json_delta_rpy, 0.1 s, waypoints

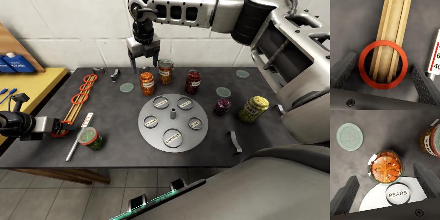R 570 -102 152, 20 5 -98, 23 -97 0, 88. L 463 289 23, 39 -12 -91, -29 -96 0, 90. Base. Head -20 52. Camera 111 -26 423, 58 -21 -78, -34 -94 0

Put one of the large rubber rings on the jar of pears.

{"right": {"position": {"x": -0.1, "y": 0.0, "z": 9.8}}, "left": {"position": {"x": 0.2, "y": 0.6, "z": 0.1}, "rotation": {"roll": 0.4, "pitch": 0.6, "yaw": 0.2}}, "base": {"forward": -0.2, "left": -0.1, "turn_left": 0.0}, "head": {"pan": 0.5, "tilt": -0.3}}
